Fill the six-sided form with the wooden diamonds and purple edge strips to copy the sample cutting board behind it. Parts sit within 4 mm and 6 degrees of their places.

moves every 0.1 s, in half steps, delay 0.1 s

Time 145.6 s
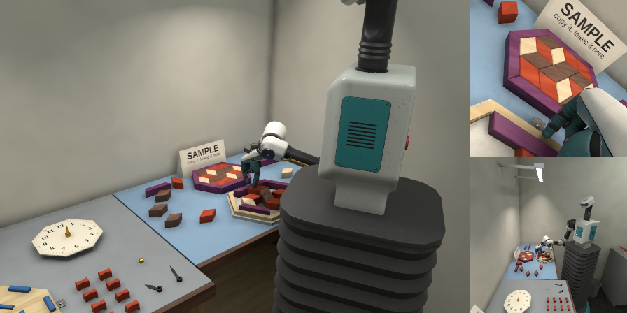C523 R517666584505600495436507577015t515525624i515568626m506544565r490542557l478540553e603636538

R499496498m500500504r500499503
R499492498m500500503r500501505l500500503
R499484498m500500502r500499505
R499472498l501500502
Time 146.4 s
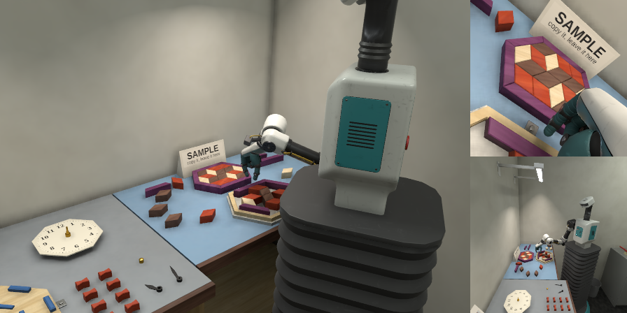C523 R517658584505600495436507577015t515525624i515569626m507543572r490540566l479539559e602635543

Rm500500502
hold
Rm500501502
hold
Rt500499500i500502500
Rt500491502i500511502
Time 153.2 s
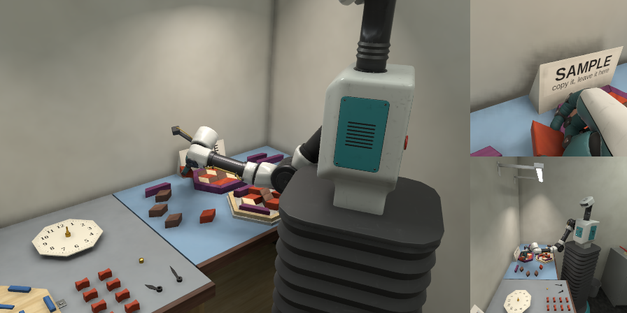C523 R461661590458591504509500600019t517523606i517570608m507544564r490541557l479540552e548633522

R593490453500470500500
R601492451500466500500t500505498m500501499r500501499l500501499
R604492449499464498500
R606494448499464498500
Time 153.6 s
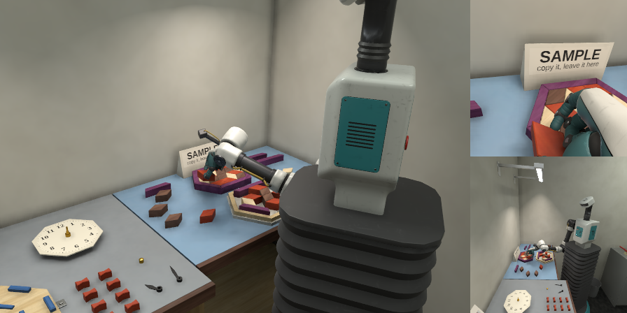C523 R484659578459591493483500599019t517523607i517569608m507545563r490542556l478541551e570641517

R605496446499464498500
R604498444499464498500
R601500443500464500500
R598502438500466500500
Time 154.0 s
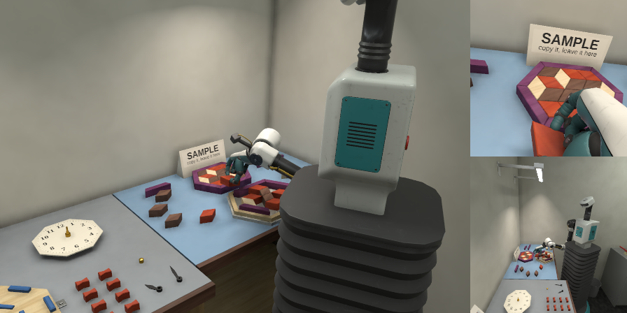C523 R503659568462591484462500593019t517523607i517569608m507545563r490542556l478541551e597642516

R596504435498466501500
R592506431498468501500
R583510431498470501500
R568514438498476501500
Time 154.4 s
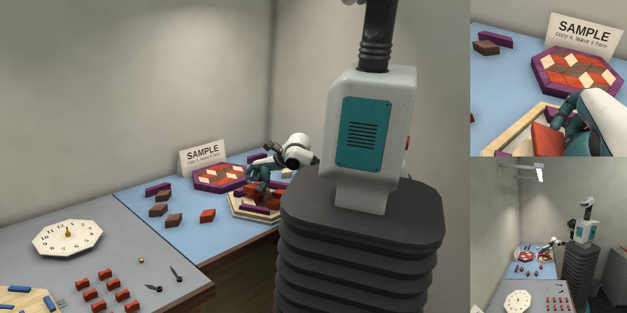C523 R522661555466591476443500582019t517523607i517569608m507545563r490542556l478541551e625633514

R546516452499482503500
R525514472501490502500
R508508486500496500500
R500504496
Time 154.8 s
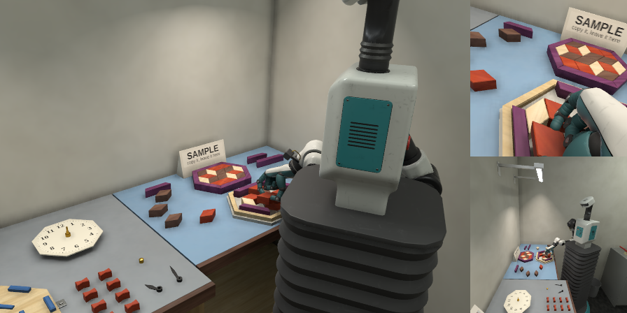C523 R529664548467591473436499577019t517523607i517569608m507545563r490542556l478541551e634627510

hold
hold
hold
hold
hold
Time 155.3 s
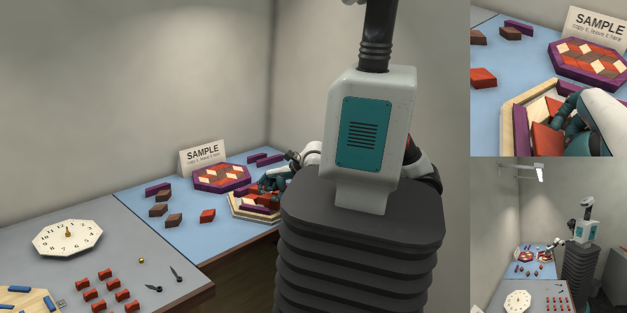C523 R529664548467591473436500577019t517523607i517569608m507545563r490542556l478541551e634627510

R493498500
hold
R495500499
hold
R498498497
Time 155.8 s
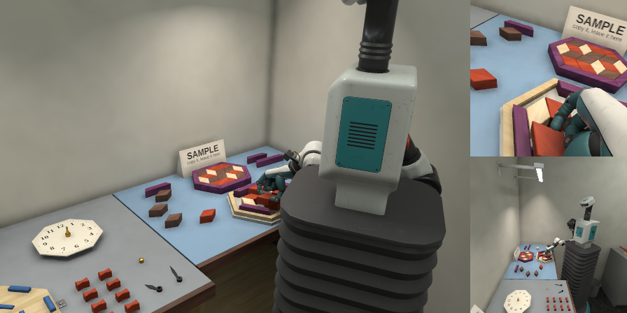C523 R529664548467591473436500577019t517523607i517569608m507545563r490542556l478541551e634627510

hold
R496498498500498500500
R497502499
R497504499
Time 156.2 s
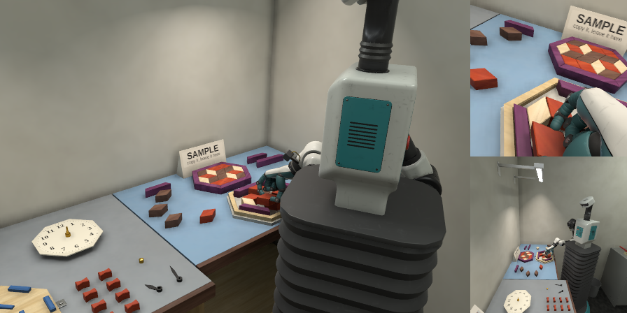C523 R529664548467590473435500576019t517523607i517569608m507545563r490542556l478541551e634627510

R499508498
R496508498
R496510498
R497508499
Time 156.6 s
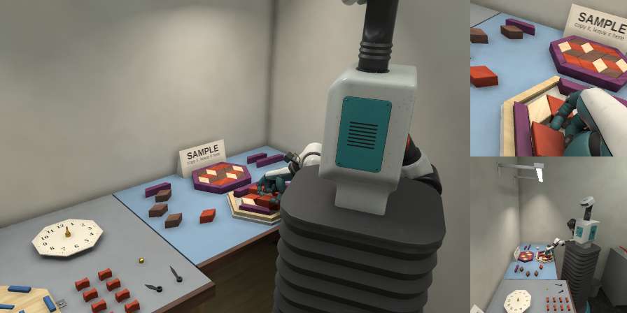C523 R529666548467590473435500576019t517523607i517569608m507545563r490542556l478541551e634627509

R497508499
R499510498
R496510498
R496510498
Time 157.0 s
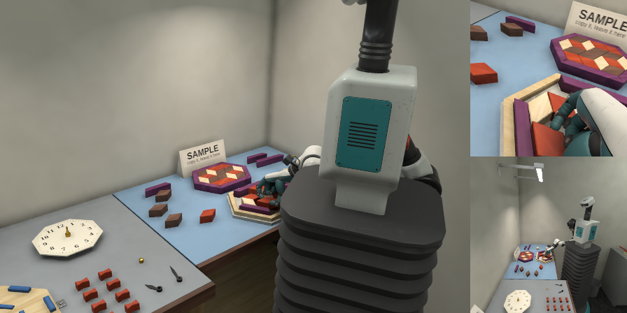C523 R529669548467590473435500576019t517523607i517569608m507545563r490542556l478541551e633627509

R497508499
R499508498
R499510498
R496508498
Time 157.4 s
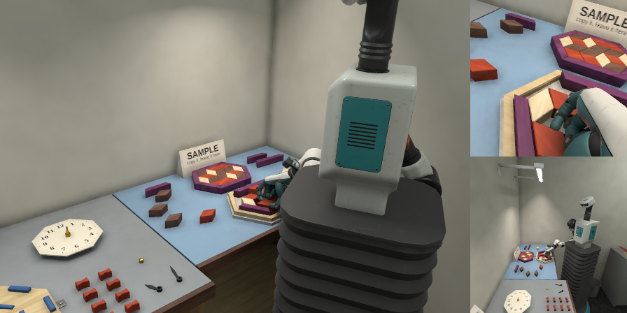C523 R529671548467590473435500576019t517523607i517569608m507545563r490542556l478541551e633627508

R497506499
R497502499t500503499i501496499
R497502499t500500501i500499500
Rt500498500i500502500
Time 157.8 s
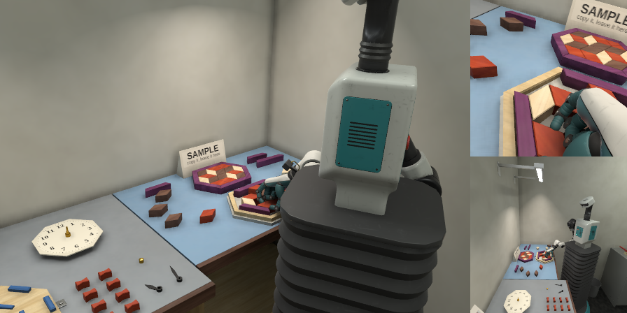C523 R529672548467590473435500576019t517523607i517570608m507545563r490542556l478541551e633628508

Rt499495501i499504500
Rt498494500i499507500m500499503r500499502l500499501
Rt499496499m500499506r500499505l500498505
Ri500503500r500499505
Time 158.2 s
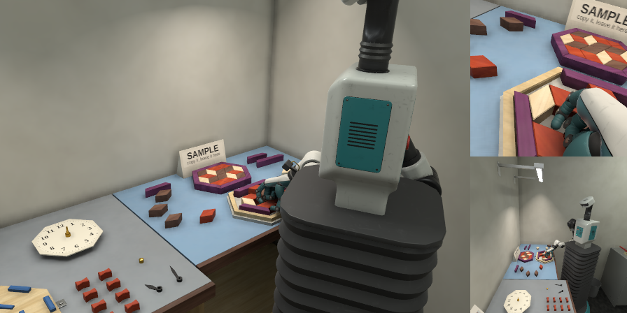C523 R529672548467591473435499576027t515518608i516575608m507545564r490541557l478541551e633628508

Rt501500499m500500506r500499510
Rm500500505r500500509
R497496499m500499505r500500509l501500502
R496486498r499501506
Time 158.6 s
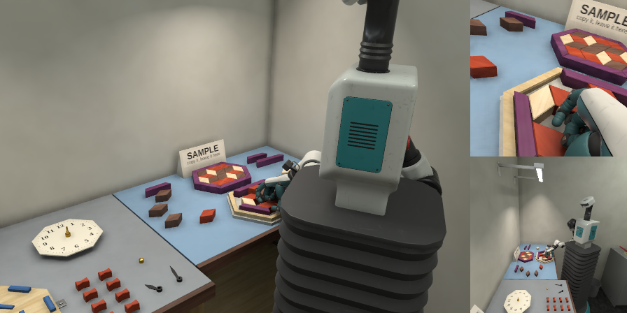C523 R529672548467591473435499576028t516517606i516577608m507544572r490540566l478539556e633628508

R490474499500498500500t500501500i500499500r500501501l501500504
R470468504503494498500m500500501r500500499l500500502
R444472512506488494500l500500502
R413478521507482492500r500500498
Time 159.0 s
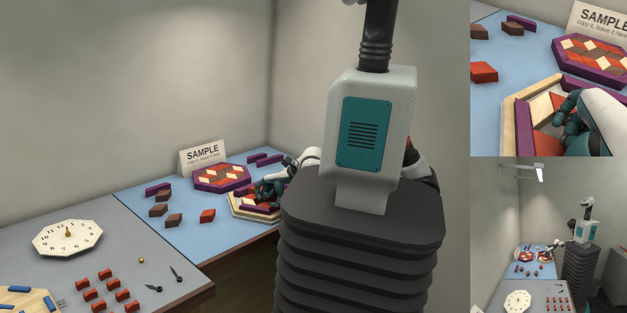C523 R524667549470592474432499573027t516518606i516576608m507543574r490540569l479539559e627632509

R392484526510478490500r500500498
R380486528512476489500r500500498
R375488528514476488500
R374490529515476489500r500500499
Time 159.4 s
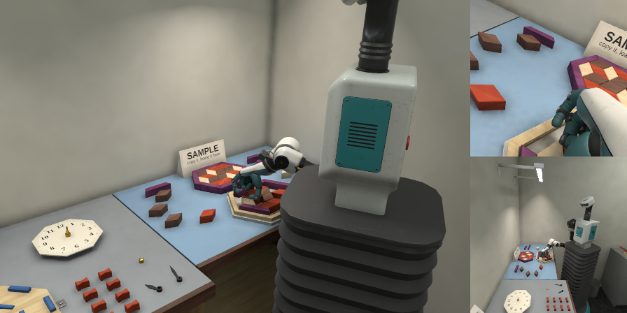C523 R504665554480595476422500563026t516518606i516576608m506544574r490540567l479539560e596642515

R375494528516474491500
R378496529516474491500
R378496529516476491500
R375498528515476494500
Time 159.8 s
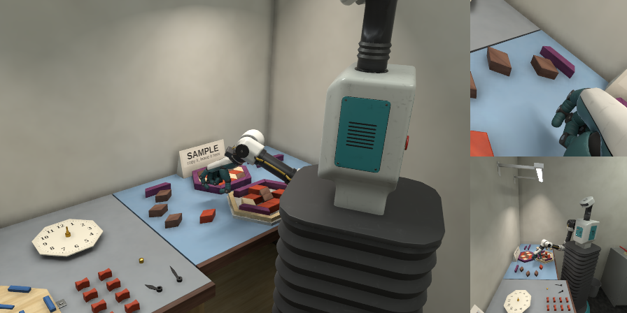C523 R479664561491598483412500548026t516518606i516576608m506544574r490540566l479539560e567640520

R377500527516476495500
R382504527516476495500
R388506526516478495500
R400508523515480498500
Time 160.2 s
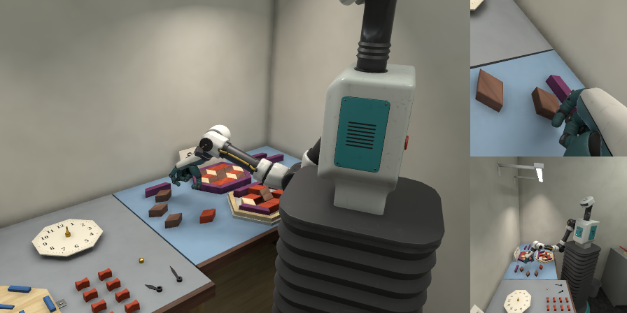C523 R452666569499600493405501530026t516518606i516576608m506544574r490540566l479539560e543630526

R422510517513484499500
R449512511510490501500
R473510506505494501500
R491506501
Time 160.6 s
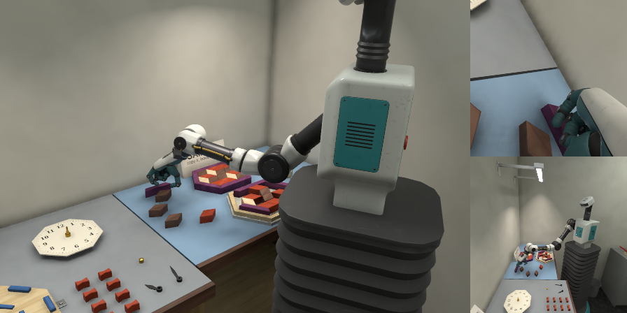C523 R440668572501600499402501522026t516518606i516576608m506544574r490540566l479539560e532621529

hold
hold
hold
hold
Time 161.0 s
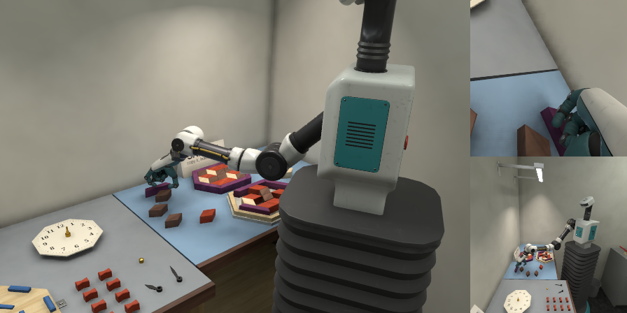C523 R439669572500600500402500521026t516518606i516576608m506544574r490540566l479539560e532621529

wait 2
R503496498
hold
R503496498
hold
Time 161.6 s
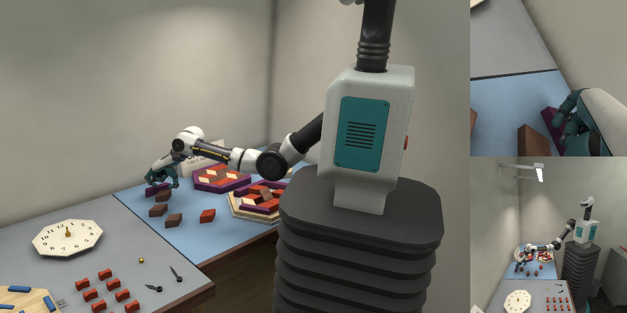C523 R440669572500600500402500521026t516518606i516576608m506544574r490540566l479539560e532622529

hold
R501510497
R502522496
R503528498
R503526498t501505500i501495500
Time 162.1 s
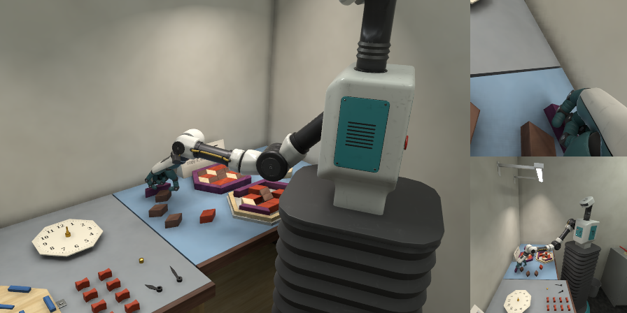C523 R440673572500600500402500521026t516518606i516576608m506544574r490540566l479539560e532622529

R502518499
R501508497i501495500
Ri500495500
Rt500497500i500499500
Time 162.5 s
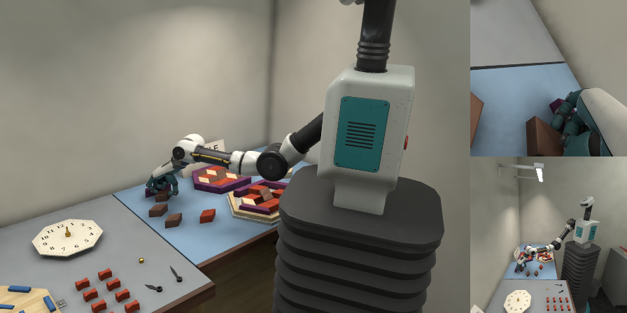C523 R440676572500600500402500521020t517522607i517571608m506544574r490540566l479539560e532622529

Rt500499499i500497498m500500499r500500499l500500499
Rt500503499i501496498m500500497r500500497l500500497
Rt500506499i501495498l501500497
R501488497m500500497r500500497
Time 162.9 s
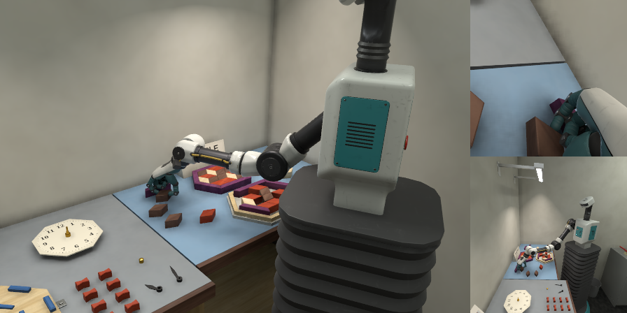C523 R440676572500600500402500521019t517522606i517569607m507544572r490540564l479539557e532622529

R501472497t500506499i500494499m500500497r500500497l501501498
R502456496m500500497l501501498
R503444498i501493498m500500497r500500497l500500498
R514444496500498500500t500506498m500500497r500500497l500500498
